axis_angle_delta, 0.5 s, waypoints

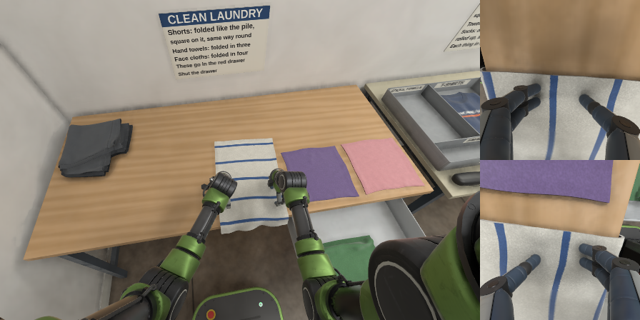R 514 -240 822, 0 0 -100, -99 -14 0, 58, tips 0 -38 145, 12 37 147, -12 37 146. L 539 -24 822, 0 0 -100, 100 -7 0, 58, tips 0 38 146, 12 -37 147, -12 -37 147. Base. Head -10 55. Camera 104 -13 1712, 56 -10 -82, -17 -99 0

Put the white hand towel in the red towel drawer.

right position: 0.0 0.0 -0.3; gripper: 5.8; thumb: 0.0 0.0 0.0; index: 0.0 0.0 0.0; middle: 0.0 0.0 0.0
left position: 0.0 0.0 -0.2; gripper: 5.8; thumb: 0.0 0.0 0.0; index: 0.0 0.0 0.0; middle: 0.0 -0.1 0.0
base: 0.0 0.0 0.0
head: 0.0 0.1
